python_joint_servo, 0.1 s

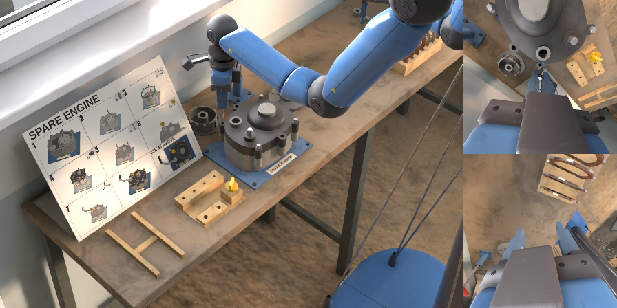R joints 21 6 104 0 -110 44, 440 -355 187, 0 0 -100, -91 -42 0, 64. L joints -2 21 81 0 -102 -143, 561 196 173, 0 0 -100, -57 82 0, 9. Torso joints 830. Base. Camera -382 1313 1402, 46 -56 -70, -78 -63 0
right.servo_j([0.371, 0.105, 1.812, 0.000, -1.916, 0.770])
right.gripper.move(0.064)
left.servo_j([-0.041, 0.358, 1.419, 0.000, -1.774, -2.493])
left.gripper.move(0.009)
torso.move(0.830)
base.move(0.000, 0.000, 0.000)

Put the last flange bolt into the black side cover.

left.servo_j([-0.041, 0.357, 1.401, 0.000, -1.754, -2.492])
left.gripper.move(0.000)
